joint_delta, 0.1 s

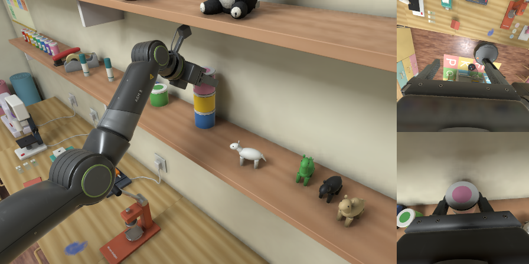R joints 87 9 39 -1 -69 18, 872 -147 713, 84 -7 -55, -8 -100 0, 64. L joints -5 136 72 136 -98 -14, 396 564 770, 0 0 -100, 0 -100 0, 110. Torso joints 916. Camera 320 -597 1034, 62 53 -58, 64 -77 -3

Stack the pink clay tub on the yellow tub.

R501500498500501500526 L499500500501500500500
